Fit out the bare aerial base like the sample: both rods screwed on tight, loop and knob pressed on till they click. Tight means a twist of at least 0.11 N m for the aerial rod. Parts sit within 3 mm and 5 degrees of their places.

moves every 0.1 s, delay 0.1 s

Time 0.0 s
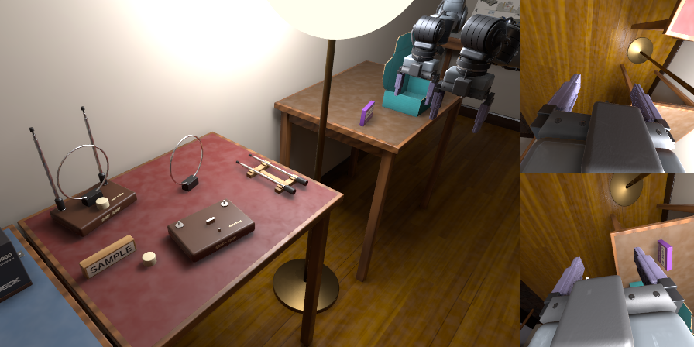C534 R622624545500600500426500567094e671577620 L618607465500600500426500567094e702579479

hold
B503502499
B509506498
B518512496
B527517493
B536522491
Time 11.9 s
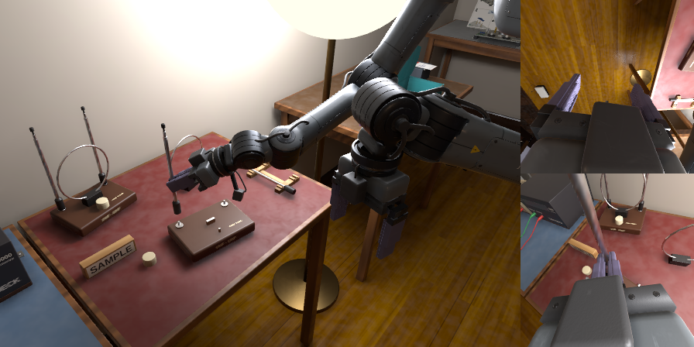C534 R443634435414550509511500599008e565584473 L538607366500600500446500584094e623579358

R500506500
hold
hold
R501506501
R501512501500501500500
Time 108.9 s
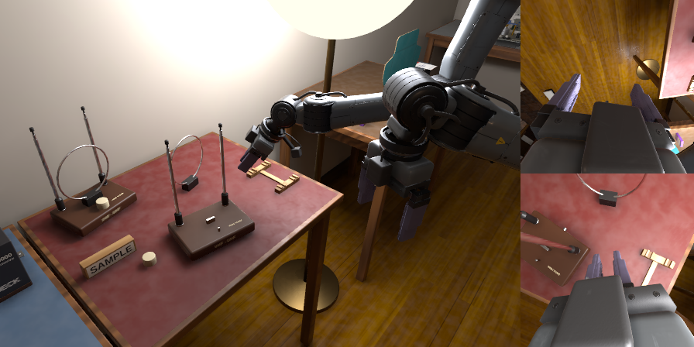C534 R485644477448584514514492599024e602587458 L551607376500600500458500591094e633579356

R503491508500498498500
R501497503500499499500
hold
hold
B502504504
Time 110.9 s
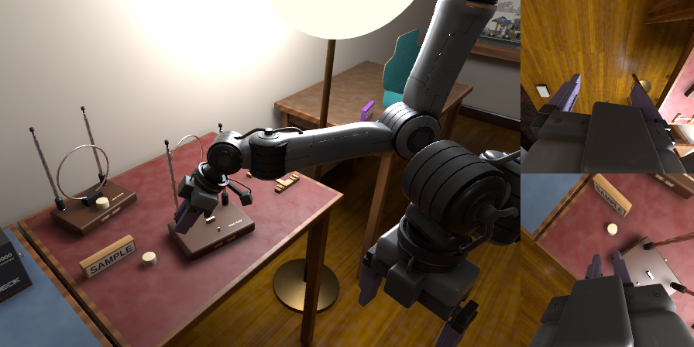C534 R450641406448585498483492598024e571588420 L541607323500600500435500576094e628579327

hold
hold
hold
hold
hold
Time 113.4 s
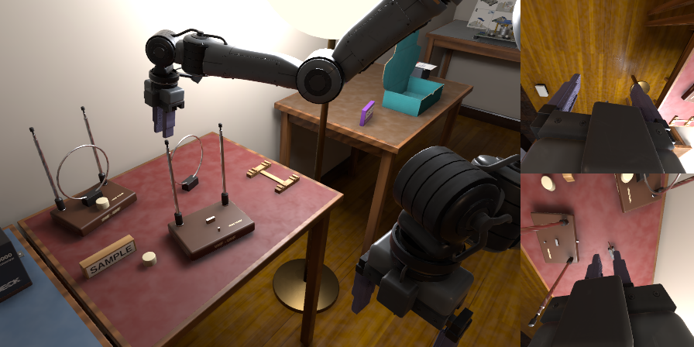C534 R436617470487599499422490562024e529569444 L539607322500600500434500575094e625579326

R531517532501490492500
R526514526501492493500
R519511520501494495500
R510506511500497497500
R504501503
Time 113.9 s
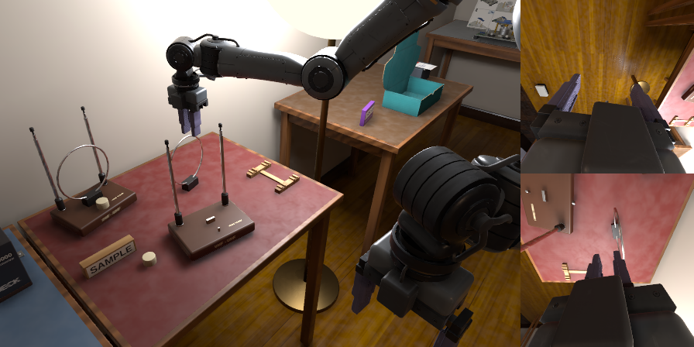C534 R450625485500600500413500548024e533570452 L539607322500600500434500575094e625579326

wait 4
R500500500
hold
hold
R489502507
R479505513
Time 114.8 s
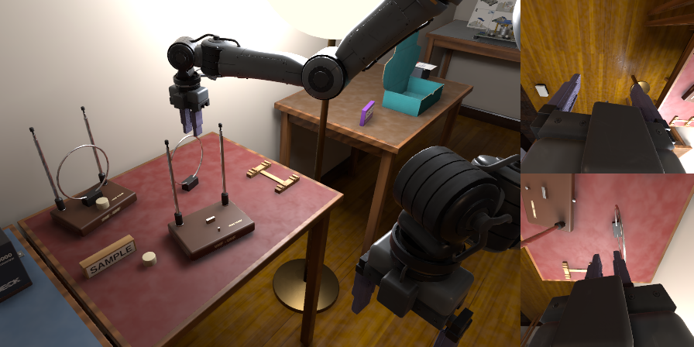C534 R450625485500600500413500548024e534570452 L540607322500600500434500575094e625579326

R481509512
R490516506
R497520502
R498517501
R499510500501500501500
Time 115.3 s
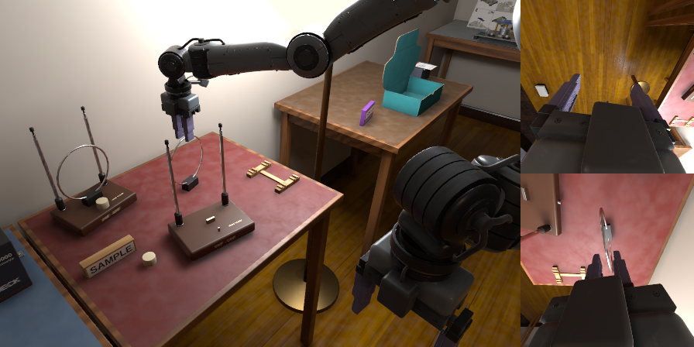C534 R443632489500600500413501548024e525560459 L540607322500600500434500575094e625579326

hold
hold
R500500500500500500476
hold
hold
R500500500
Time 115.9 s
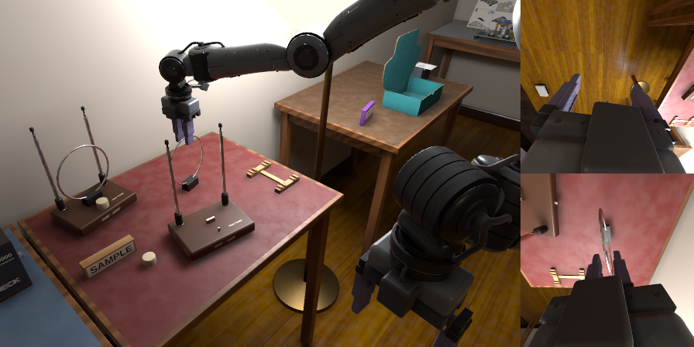C534 R443634489500600500413500549024e525560459 L540607322500600500434500575094e625579326

hold
hold
hold
hold
R500485497
R501471491500501500500
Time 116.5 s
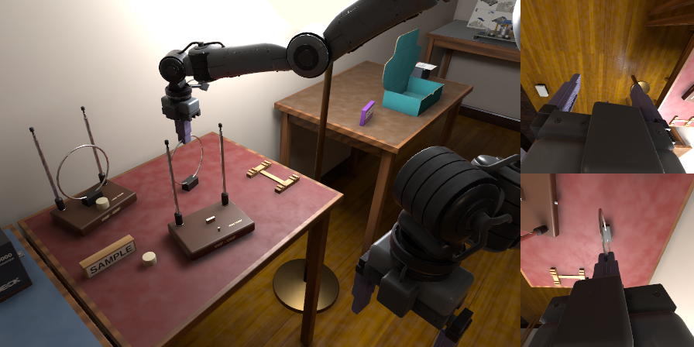C534 R443633489500600500413500549004e525560459 L539607322500600500434500575094e625579326

R502472476500503500500
R504481461500505499500
R504487460500505499500
R502490469499503500500
R500494484499502500500
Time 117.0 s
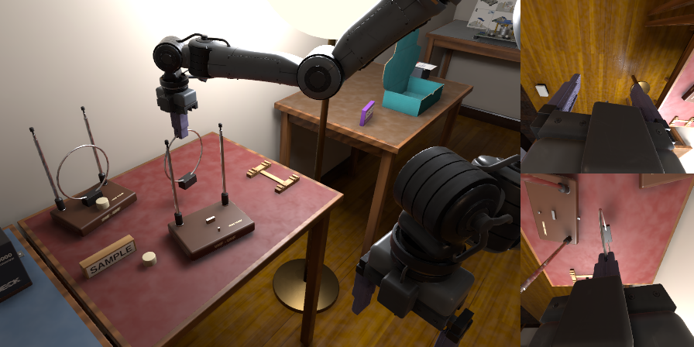C534 R444621474500600501416500554004e530568449 L540607321500600500434500575094e625579326

hold
R500499500500500500500
hold
hold
B499501499
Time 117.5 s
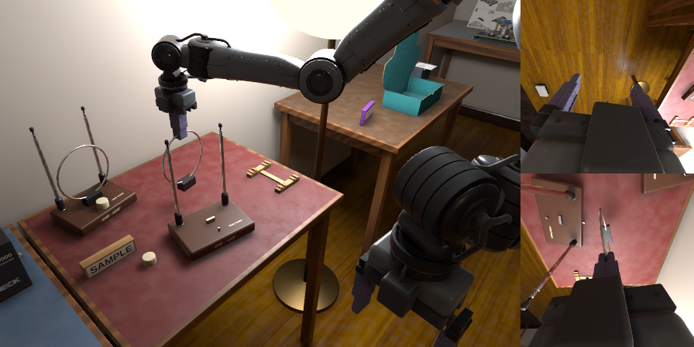C534 R444620471500600500417500555004e531570447 L540607322500600500434500575094e625579326

B492504489
B481510473
B473514461
B474514463
B484509478
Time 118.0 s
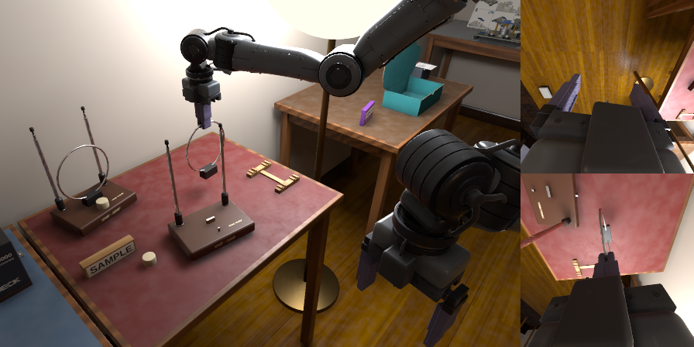C534 R462620490500600500422500562004e543569456 L544607332500600500441500581094e628579328

hold
hold
hold
hold
hold
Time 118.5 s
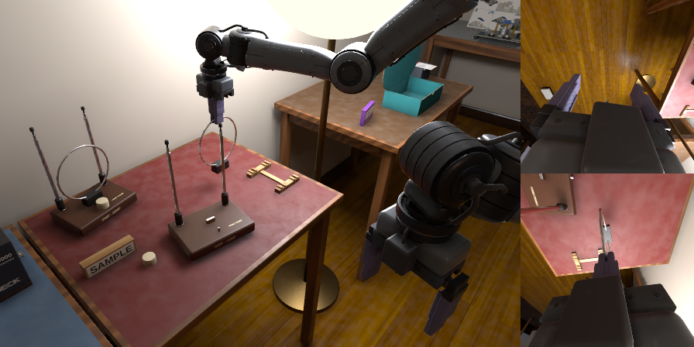C534 R466620493500600500423500564004e550569460 L545607334500600500443500582094e630579329

hold
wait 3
R512498493501500501500
R525496486502501502500
R536496480503502502500e539530480
R540494478504502502500
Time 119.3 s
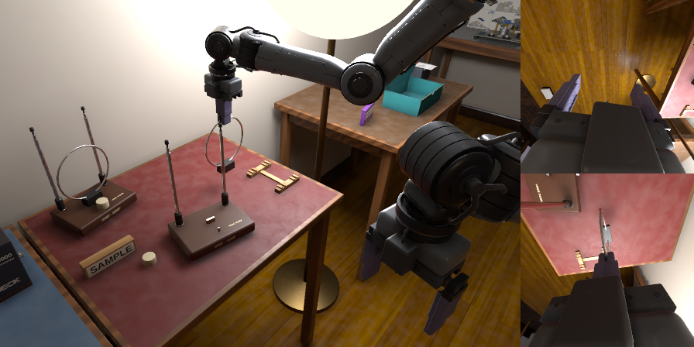C534 R474619490498600502424497565004e555575456 L545607334500600500443500582094e630579329

R541493476504501502500
R542493475503502502500
R538493472503502502500
R533494467503503502500
R519496460501504502500
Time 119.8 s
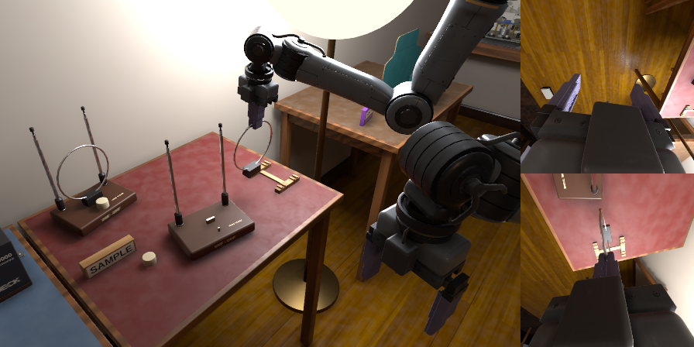C534 R495615476493599510426488567004e580587447 L545607334500600500443500582094e630579329

R505498455499505502500
R489498454498505501500
R479499456498505500500
R470498461497505499500
R464497468496505498500
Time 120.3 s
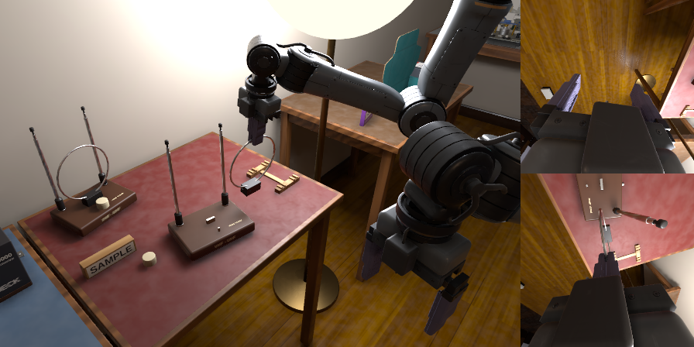C534 R492614452492599509433488573004e584589444 L545607334500600500443500582094e630579329

R459497475495505497500e457486495
R456497481496504497500
R456498486496503497500
R460501488496503497500
R474510492
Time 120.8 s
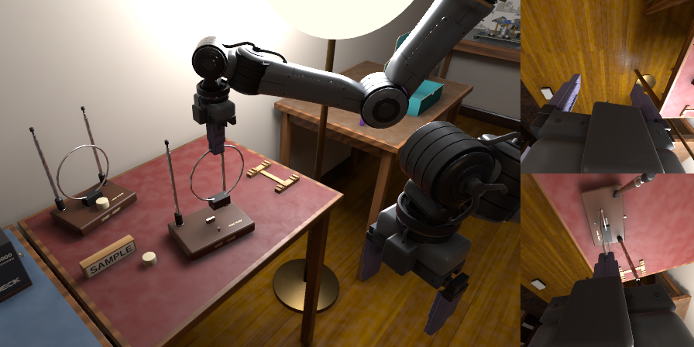C534 R470613440499600501439498579004e561580440 L545607334500600500443500582094e630579329

R490518497499501500500
R500515499
R501506500
hold
hold
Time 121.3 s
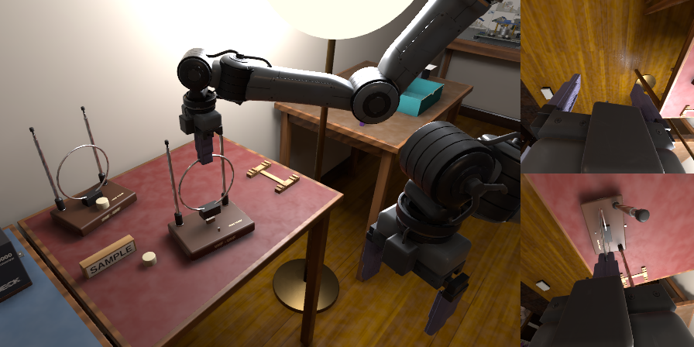C534 R465618439500600500440500580004e555577438 L545607334500600500443500582094e630579329

R499506500
R499512500
R500512500501500500500
R500509500
hold
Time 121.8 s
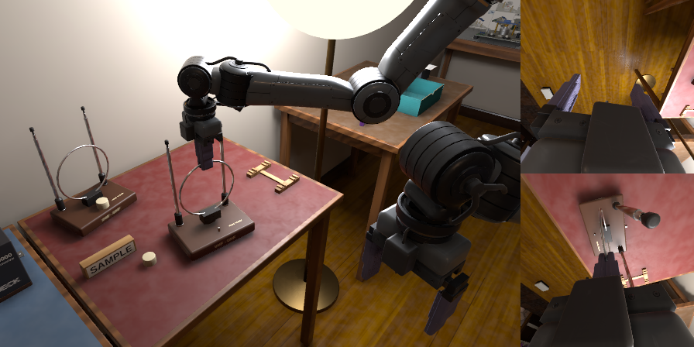C534 R465623439500600501440499580004e555577438 L545607334500600500443500582094e630579329

R500501500
hold
hold
R500503500
R500506500500500500513
hold
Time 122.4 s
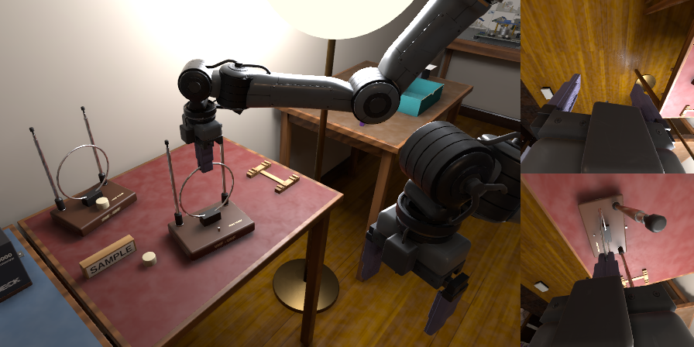C534 R465624439500600501440499580004e555577438 L545607334500600500443500582094e630579329

R500501500
hold
hold
hold
R500502500
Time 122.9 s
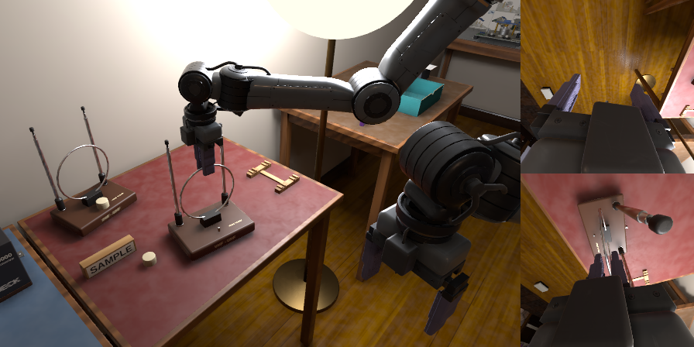C534 R465625439500600501440499580017e555577438 L545607334500600500443500582094e630579329

R500515500
R500528500
R500533500
R499530500
R500523500500500500500
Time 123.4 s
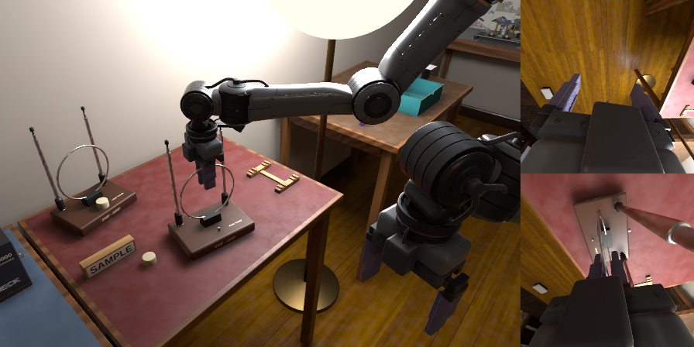C534 R465637439500600501440500580017e555577438 L545607334500600500443500582094e630579329

R501516500
R501511500
R501509500
R503511500
R506514499
